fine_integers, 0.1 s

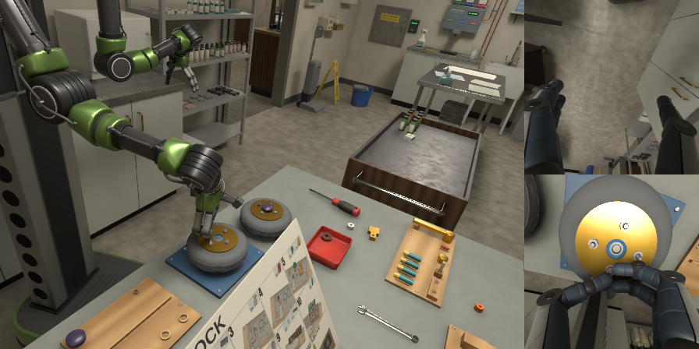R 591 -206 77, -1 -1 -100, 3 -100 1, 0, tips 0 -8 128, 12 10 132, -12 5 128. L 166 550 194, 4 13 -99, -98 17 -1, 126, tips 0 75 145, 12 -74 147, -12 -74 147. Base. Camera 816 -837 648, -14 85 -50, 97 23 12
59147,-20637,7688,31274,530,-100,0,0,-819,12822,1152,974,13165,-1152,469,12818,16591,54972,19359,-19475,23157,1196,12610,0,7517,14543,1152,-7408,14653,-1151,-7408,14653,0,0,0

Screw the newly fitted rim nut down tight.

59227,-20235,7523,29871,-9582,-93,0,0,-415,12622,1151,238,12751,-1151,480,12852,16633,54993,19341,-19470,23151,1190,12610,0,7519,14542,1152,-7410,14652,-1152,-7410,14652,-11,-3,-1
